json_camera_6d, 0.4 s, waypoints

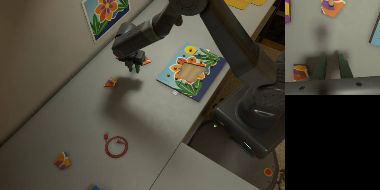R -38 -118 1128, 9 52 85, 94 23 -24, 24. Base. Camera 937, -8 -55 -83
{"arm": {"position": [-0.038, -0.118, 1.128], "rotation": [0.320, -0.825, 0.467, 0.943, 0.228, -0.243], "gripper": 0.024}, "base": [0.000, 0.000, 0.000]}

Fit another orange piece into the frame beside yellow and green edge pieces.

{"arm": {"position": [-0.155, -0.086, 1.133], "rotation": [-0.157, -0.820, 0.551, 0.985, -0.171, 0.025], "gripper": 0.024}, "base": [0.000, 0.000, 0.000]}
